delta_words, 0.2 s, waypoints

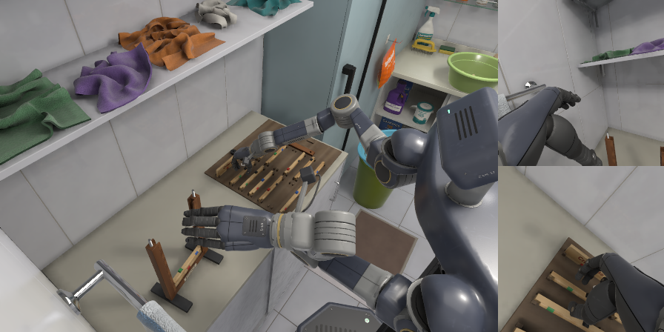R -25 999 985, 0 100 0, -80 0 60, 38, tips 15 20 124, 24 73 125, 6 73 126, -10 40 66, -21 39 59. L -64 532 380, -55 71 44, 83 52 20, 96, tips 15 12 123, 21 -106 124, 4 -106 125, -13 -107 122, -28 -104 102. Base. Camera 1852, 0 70 71, 100 0 0

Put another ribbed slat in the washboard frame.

R right 3 down 9 away 31 tipaway 0t500500500i500500500m500500500r500500499l500500500 L right 0 tipaway 0 B500500500
